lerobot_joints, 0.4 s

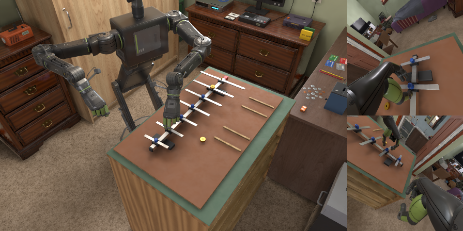R joints 88 107 -84 124 90 -56 4, 351 -420 1013, 0 0 -100, 97 26 0, 15, tips 18 26 107, 17 68 107, 6 43 74, -10 40 66, -21 39 60. L joints 87 -3 -92 65 70 -54 31, 552 -167 964, 0 0 -100, -73 69 0, 33, tips 15 -23 125, 24 -71 125, 6 -71 125, -10 -40 61, -21 -38 56. Torso joints 433. Base. Camera 1346 -650 1926, -60 39 -70, 56 83 -3
{"right_j1.pos": 87.8, "right_j2.pos": 106.7, "right_j3.pos": -84.2, "right_j4.pos": 124.4, "right_j5.pos": 90.4, "right_j6.pos": -55.9, "right_j7.pos": 3.5, "right_grip.pos": 16, "right_thumb_x.pos": 17.6, "right_thumb_y.pos": 25.7, "right_thumb_z.pos": 106.6, "right_index_x.pos": 17.4, "right_index_y.pos": 68.0, "right_index_z.pos": 107.5, "right_middle_x.pos": 6.2, "right_middle_y.pos": 43.3, "right_middle_z.pos": 74.0, "right_ring_x.pos": -9.6, "right_ring_y.pos": 40.3, "right_ring_z.pos": 65.7, "right_little_x.pos": -21.2, "right_little_y.pos": 38.9, "right_little_z.pos": 59.5, "left_j1.pos": 87.1, "left_j2.pos": -3.0, "left_j3.pos": -91.8, "left_j4.pos": 64.8, "left_j5.pos": 69.9, "left_j6.pos": -54.0, "left_j7.pos": 30.9, "left_grip.pos": 35, "left_thumb_x.pos": 14.7, "left_thumb_y.pos": -22.6, "left_thumb_z.pos": 124.5, "left_index_x.pos": 23.9, "left_index_y.pos": -71.0, "left_index_z.pos": 125.2, "left_middle_x.pos": 5.7, "left_middle_y.pos": -70.6, "left_middle_z.pos": 125.3, "left_ring_x.pos": -9.6, "left_ring_y.pos": -40.1, "left_ring_z.pos": 61.5, "left_little_x.pos": -21.0, "left_little_y.pos": -38.2, "left_little_z.pos": 55.9, "t1.pos": 432.8, "forward.pos": 0.0, "left.pos": 0.0, "turn_left.pos": 0.0}

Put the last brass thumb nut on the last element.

{"right_j1.pos": 87.8, "right_j2.pos": 106.7, "right_j3.pos": -84.2, "right_j4.pos": 124.4, "right_j5.pos": 90.4, "right_j6.pos": -55.9, "right_j7.pos": 3.5, "right_grip.pos": 16, "right_thumb_x.pos": 17.5, "right_thumb_y.pos": 25.4, "right_thumb_z.pos": 107.2, "right_index_x.pos": 17.4, "right_index_y.pos": 68.0, "right_index_z.pos": 107.4, "right_middle_x.pos": 6.2, "right_middle_y.pos": 43.4, "right_middle_z.pos": 73.7, "right_ring_x.pos": -9.7, "right_ring_y.pos": 40.0, "right_ring_z.pos": 64.9, "right_little_x.pos": -20.7, "right_little_y.pos": 39.4, "right_little_z.pos": 59.7, "left_j1.pos": 87.0, "left_j2.pos": -3.0, "left_j3.pos": -91.6, "left_j4.pos": 64.2, "left_j5.pos": 70.2, "left_j6.pos": -53.9, "left_j7.pos": 30.1, "left_grip.pos": 44, "left_thumb_x.pos": 14.7, "left_thumb_y.pos": -15.7, "left_thumb_z.pos": 124.5, "left_index_x.pos": 23.8, "left_index_y.pos": -77.8, "left_index_z.pos": 125.1, "left_middle_x.pos": 6.7, "left_middle_y.pos": -77.6, "left_middle_z.pos": 125.3, "left_ring_x.pos": -9.5, "left_ring_y.pos": -39.6, "left_ring_z.pos": 65.2, "left_little_x.pos": -21.3, "left_little_y.pos": -38.3, "left_little_z.pos": 59.1, "t1.pos": 432.7, "forward.pos": 0.1, "left.pos": -0.1, "turn_left.pos": 0.0}
